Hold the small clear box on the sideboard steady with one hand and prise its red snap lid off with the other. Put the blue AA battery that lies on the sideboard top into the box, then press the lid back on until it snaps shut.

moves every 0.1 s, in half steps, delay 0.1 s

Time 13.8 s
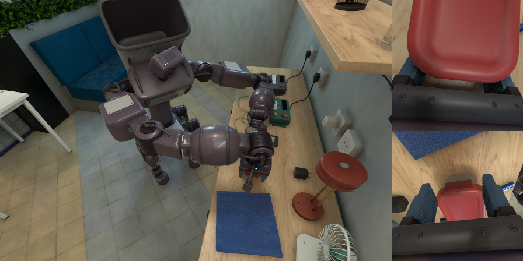C545 R546652341503600507404501527066e461612356 L558669381478562424404500528077e594649499

hold
R500500500
R500504500
R503518505e500502500
R509534513 Le503492501
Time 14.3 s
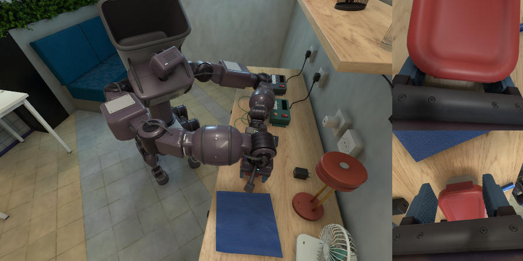C545 R547652341502600507404500527066e462612357 L558669381478562424404500528077e594649499

R508538512
R504538509
R502536504
R501530502
R500516500
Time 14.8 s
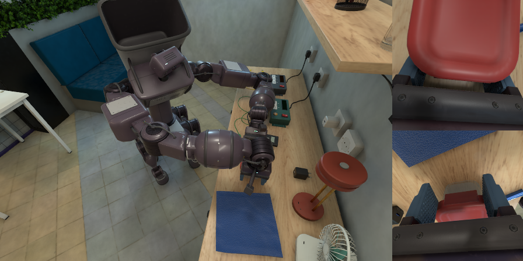C545 R548661343502600507404500527066e463616358 L558669381478562424404500528077e594648499

hold
hold
R500500500500500500494
hold
R500502500
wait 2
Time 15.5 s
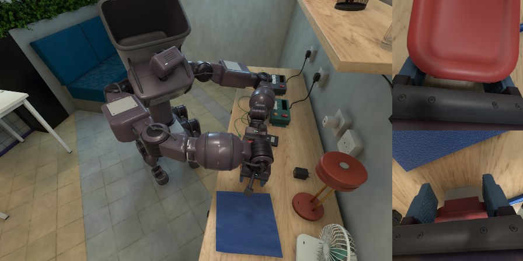C545 R548664343502600507404500527060e463617358 L558669381478562424404500528077e594648499

R500500500500500500494
hold
R500500500500500500494
hold
R500500500500500500494
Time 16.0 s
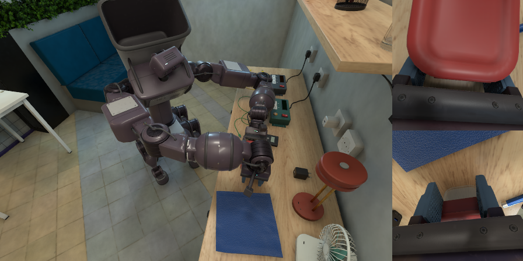C545 R548664343502600507404500527049e463617358 L558669381478562424404500527077e594648499

hold
L498500501500500500504
hold
hold
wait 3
R500484500
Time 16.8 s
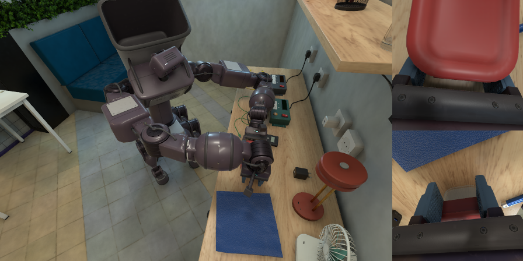C545 R548664343502600507404500527049e463617358 L558669381479562424404500527077e594648499

R500468500
R500460500
R500468500
R500482500
hold
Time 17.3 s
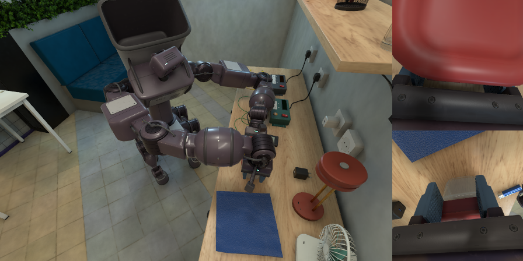C545 R548656343502600507404500527049e463614358 L558669382478562424404500527077e594648499

hold
R488500484 L500498500500500500517
R472500467
R459500449502500499500e464496473
R453500441e459494471 L502498504
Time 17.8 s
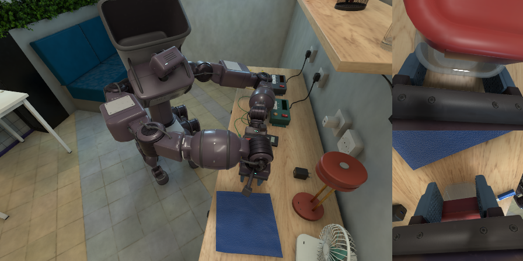C545 R544656339502600507404500527049e460614356 L558669381478562424404500527086e594648499

R448498436 L505490520501504497500
R447502437 L508480534504508496500
R447500437 L505470533507514492500
R446500435 L498464523511520490500
R447500433 L489456510512526488500
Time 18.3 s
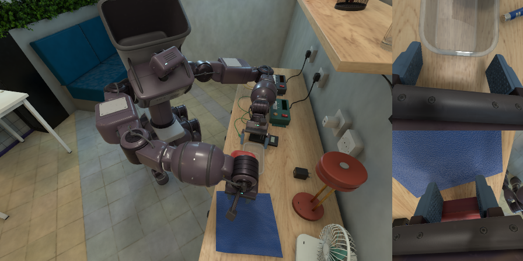C545 R530656322502600507404500527049e449614348 L559664388476566429406503535094e596639503

R447500435 L484452499513528485500
R452498439e473494487 L478454491514530484500
R454500443e477492489 L471460487517530485494
R463500453 L468470485516532483500
R473500469 L464480482516532483500
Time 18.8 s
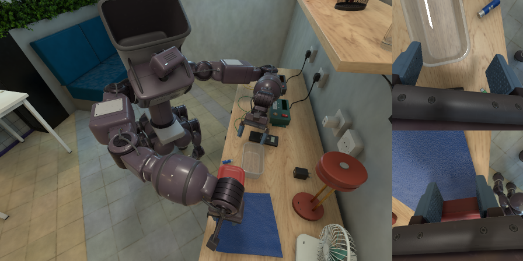C545 R517656305502600507404500527049e441613344 L553653387469578446420509559094e597634493

R488500484 L461490479514530484500
L460494478514530484500
R500500500 L459498476516530483494
L456500475516530483500
L454502474514530484494
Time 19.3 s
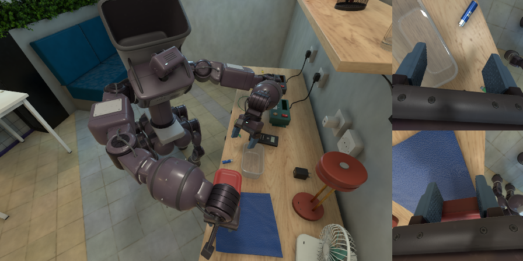C545 R514656302502600507404500527049e439613344 L543651381469589467442510581082e595636471

L455502473514530484500
L459504476514530484494
L460508478514530484500
L460520478514528484494
L459532476513526487500
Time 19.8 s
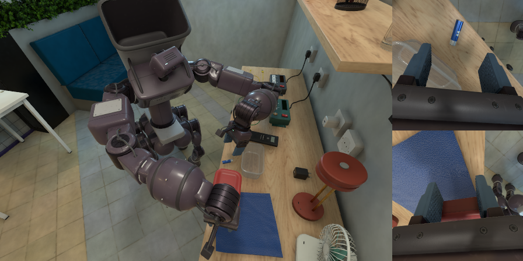C545 R514656302502600507404500527049e439613344 L531652374477597488468504595064e588636450

L468534480509520491494
L480528487505512493500
L491516496503506496494
hold
L500500500500500500494
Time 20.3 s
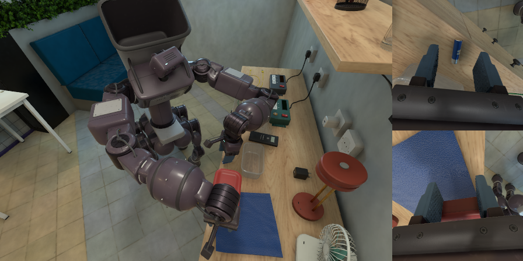C545 R514656302502600507404500527049e439613344 L525659371483599497482500598052e582638439

hold
L502504499499498498496
L507520501501498493500
L513538503503498487500
L513548503503498487500
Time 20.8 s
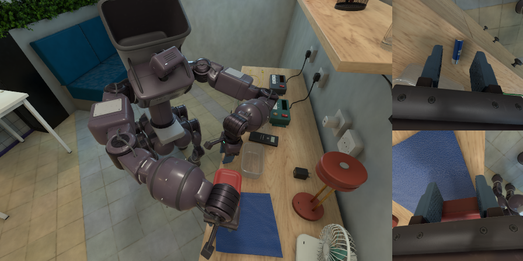C545 R514656302502600507404500527049e439613344 L527663371488599498480500598042e582639439

L510546502502498490500
L505540502501500493500
L503532501501500497497
L501518502
L500506500
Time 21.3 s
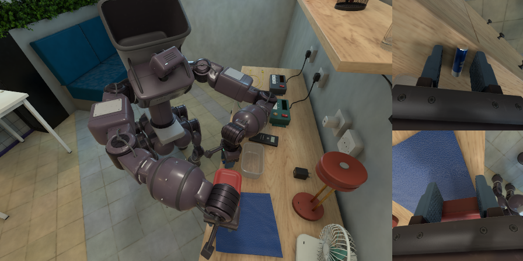C545 R514656302502600507404500527049e439613344 L528672371493600499480499598042e582642440

hold
L500500500500500500494
R500500500
L500502500500500500494
hold
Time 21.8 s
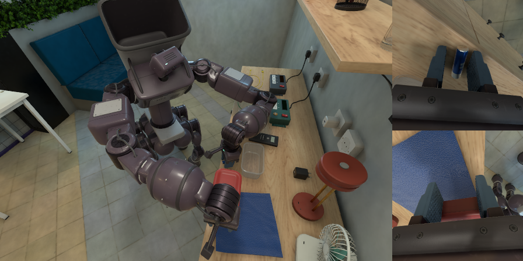C545 R514656302502600507404500527049e439613344 L528673371493600499480499598027e581643440

L500500500500500500494
hold
L500500500500500500494
hold
L500500500500500500495
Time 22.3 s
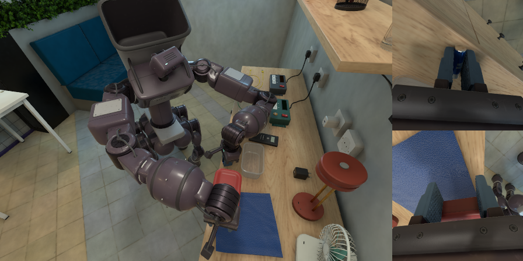C545 R514656302502600507404500527049e439613344 L528673371493600499480500598015e581643440

hold
L500500500500500500496
hold
L500500500500500500496
L500500500500500500504
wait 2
L503480501498494501500
L504456500498488501500
L509430500496482502500
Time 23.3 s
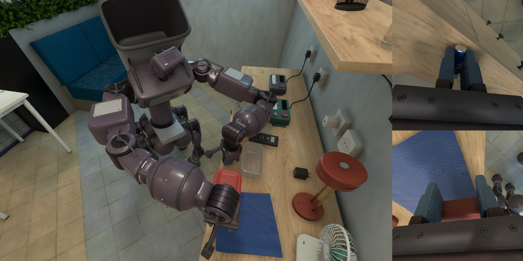C545 R514656302502600507404500527049e439613344 L529668371493600498475500597013e582641440

L513418498497478504500e514446502
L524424499497472504500e520434513
L534440501497466504500e520450522
L532462502496466504500e516476523
L527482500496466504500e515492522
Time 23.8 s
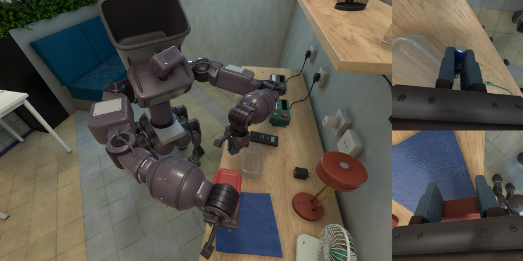C545 R514656302502600507404500527049e439613344 L534652371491599493453502588013e586630442

L524492499496466504500
L527492500496464504500
L531494500496464504500
L532500502496466504500
L534504501496466504500
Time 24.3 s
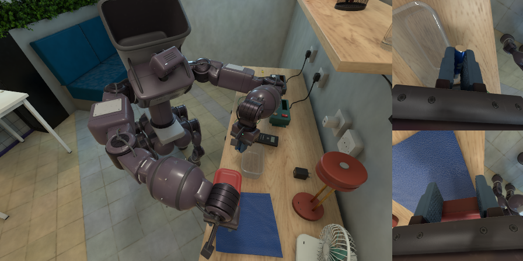C545 R514656302502600507404500527049e439613344 L542649371490598486427503568013e589628448

L536502500496464504500
L536498500496464504500
L534500501496466504500
L532502502496468504500
L530502501496472504500
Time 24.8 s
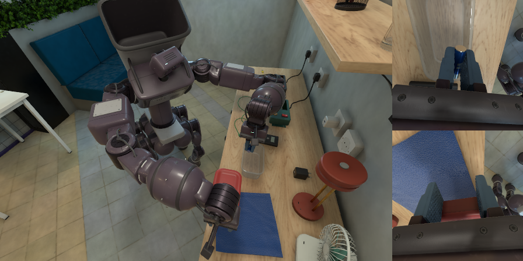C545 R514656302502600507404500527049e439613344 L551650371492597478409501541013e592628455

L522502500496480502500
L513500500498486501500
L506500499
L503500501500498500500
hold
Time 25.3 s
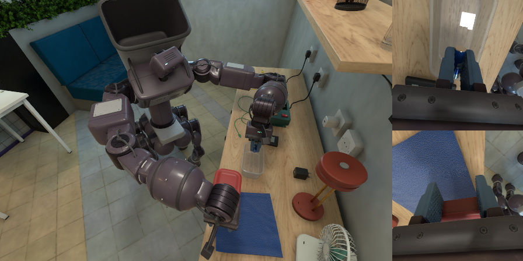C545 R514656302502600507404500527049e439613344 L555650371493597475404500528013e593628459

hold
L499522498
L499544498500498500500
L501562497
L501566497
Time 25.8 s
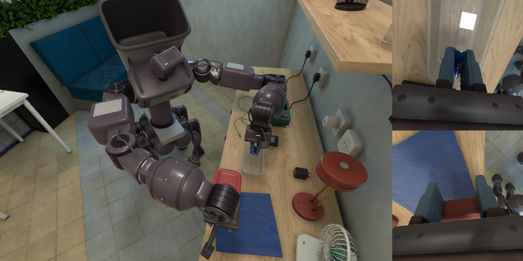C545 R514656302502600507404500527049e439613344 L555656371493597475404500527013e593630460

L499560498
L499546498
L498536496
L501530497500500500515
L499520498
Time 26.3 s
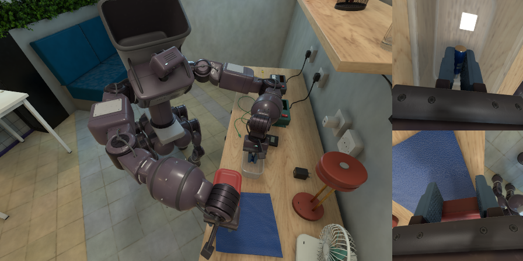C545 R514656302502600507404500527049e439613344 L555670370493597475404500527013e592637461

hold
hold
hold
hold
hold
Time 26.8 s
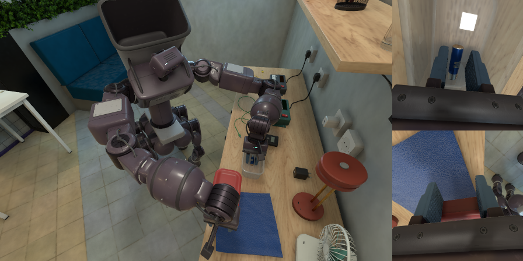C545 R514656302502600507404500527049e439614344 L555671370493597475404500527028e592638460

L503486501498500501500
L502464504
L503436505496500502500e506464504
R502496504 L502418508494500501494
R512500516 L506410517490500503500
R524504530501500497500 L506412526485500505500
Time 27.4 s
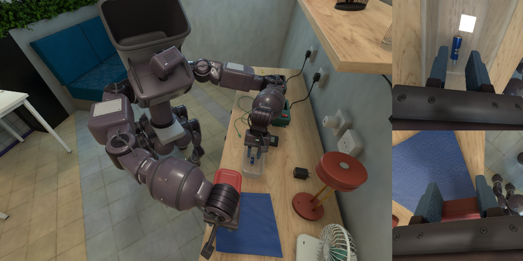C545 R515656302502600507404500527049e439613344 L555659371493596472404500527028e594632462

R538502546502500495500 L509420531480500505500
R546498557504500494500 L508432534479500506494
R552502564504500494500 L508452530483500506500
R552504564504500494500e520502508 L507470519488500504494
R551504562503500492500e521498510 L504484507
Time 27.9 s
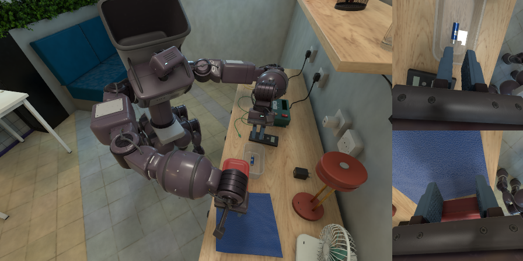C545 R526656317507599509404504527049e444615346 L558639380488589456404500527011e598623476

R552500564503500492500e524500513 L501494502498500501497
R552500564503500492500
R552502564504500494500 L500502500500500500497
R550502560502500495500
R546498557502500495500
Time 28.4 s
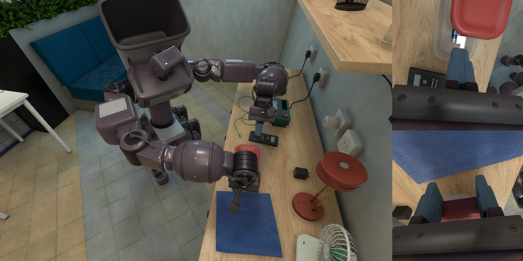C545 R539657332512599511404509528049e449615349 L558638380488588455404500526000e598622477

R536498545502500495500
R523502529
R512502514
R504500504
L500500500
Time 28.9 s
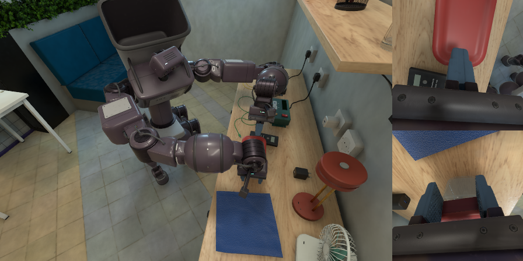C545 R547657342515598512405512528049e455617352 L558638380488588455404500527000e598622477

hold
hold
R500500500
R500508500
R500522500
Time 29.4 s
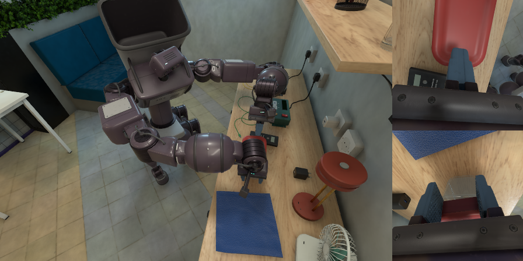C545 R547657342516598512405512528049e455617352 L558638380488588455404500526000e598622477

R501526502e499506498
R501514506
R503500510497500499500
R503498510
R502500508495500503500
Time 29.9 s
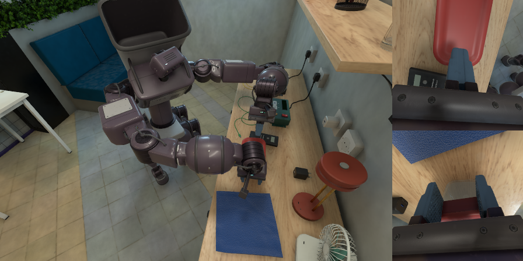C545 R548661343516598511405512528049e455618352 L558638380488588455404500527000e598622477

R500504504488500504500
R503502501488500504500
R505500497494500501500
R507502496
R510502497
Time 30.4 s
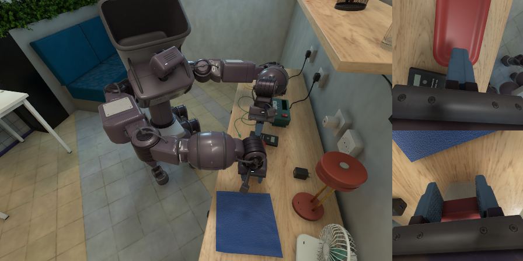C545 R548661344514599504405512527049e456616353 L558637380488588455404500527000e598622477

R508504498502500504500
R504506500503500510500
R499512498503502514500
R500512500504502516500
R500510500504500512500
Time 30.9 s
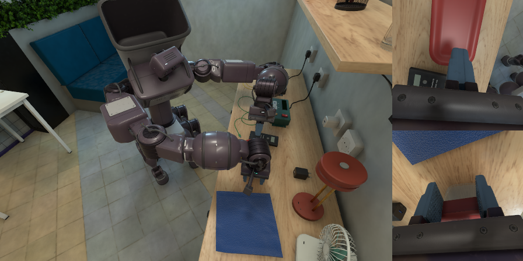C545 R550663344508600506404506527049e461617356 L558638380488588455404500527000e598622477

R500504500501500506500
hold
L500500500
hold
R500500500500500500521 L498506492
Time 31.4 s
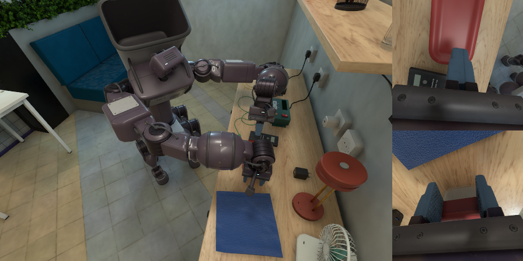C545 R550664344502600507404500528049e464617359 L558638380488588455404500527000e598622477

L495516476
L494526461
L492534453
R498490496 L490536449500498500500
R496472487 L490536449
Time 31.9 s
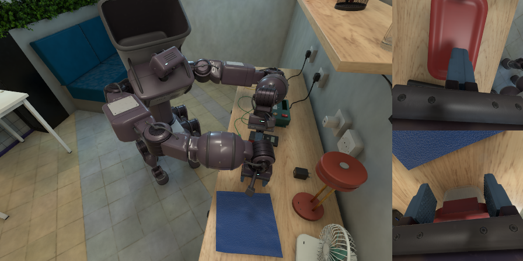C545 R550664344502600507404500528070e464617359 L556644372487588455404500526000e596627470

R480456483500500500509 L492538457
R458446487 L496542473
R438446493500500500510e431468451 L497540486
R429452497e424470451 L499532494
R436464502502500499505e431478460 L500526500
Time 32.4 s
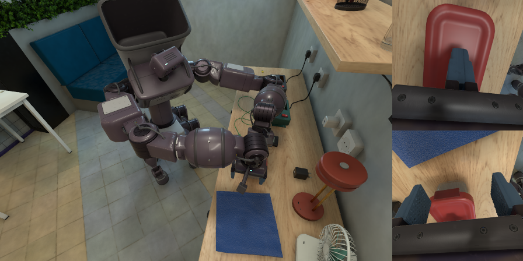C545 R540651340502600506404500528089e455611353 L555654363488588455403500526000e593634462

R452476502 L499524503
R471486501 L501532502
L500540500
R502502499501500502500 L500542500
L500544500
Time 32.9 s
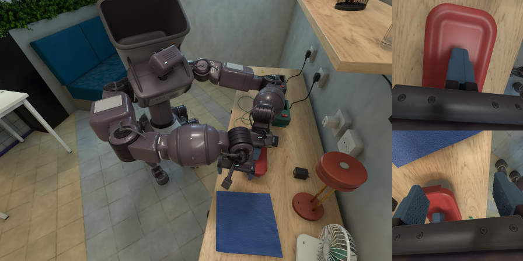C545 R530646341503600507404501528094e444608346 L555655363488587453403501526000e593635463

R503502496
hold
hold
hold
R504496496
R506494495
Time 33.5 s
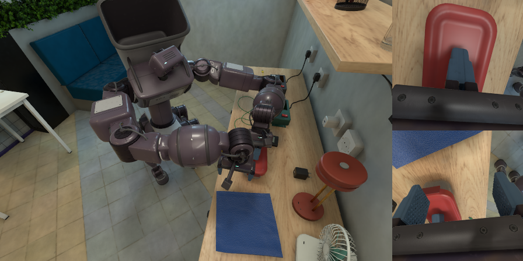C545 R530647341502600507404500528094e444608346 L555655363488587453403501526000e593635463

R508494494
hold
hold
hold
L500522500
L500498504505500502534
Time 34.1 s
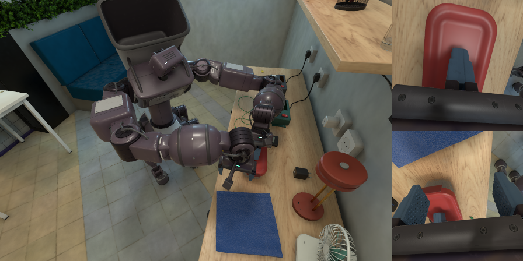C545 R531646341502600507404500528094e445608347 L555655363488587453403501526000e593635463

L503466523503500501500
L507436546500500500540e516454537
L510424564498500501540
L511440566500502500540
L510464551503502501540
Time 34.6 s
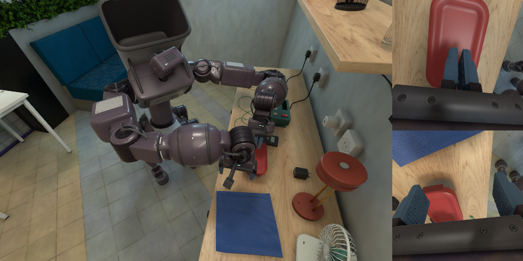C545 R531644341502600507404501528094e444607346 L556644372488588454403500526012e596627469

L506476535503500501540
R500504500 L503488519500500500540
L503500505500500500539
L502506499
hold
